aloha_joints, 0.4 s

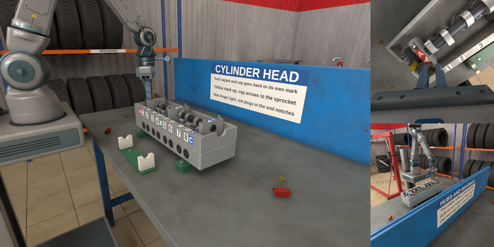R joints 14 17 8 125 -4 37 32, 452 -45 969, 1 0 -100, -56 -83 0, 12. Torso joints 544. Base. Camera 78 -841 1156, 54 77 -34, 82 -57 -1
[0.240, 0.303, 0.144, 2.184, -0.076, 0.649, 0.555, 0.11, 0.544, 0.000, 0.000, 0.000]

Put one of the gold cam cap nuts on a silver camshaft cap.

[0.045, 0.303, -0.080, 2.189, 0.041, 0.641, 1.443, 0.00, 0.544, 0.000, 0.000, 0.000]
